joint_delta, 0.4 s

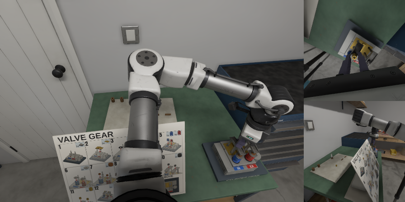R joints 1 107 95 113 -103 -79 -156, 488 -382 158, 1 -1 -100, 70 -72 1, 22. Torso joints 682. Base. Camera 251 -11 657, 71 -10 -70, -13 -99 0

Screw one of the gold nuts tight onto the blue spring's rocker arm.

R500499499500500499505478 B500500500
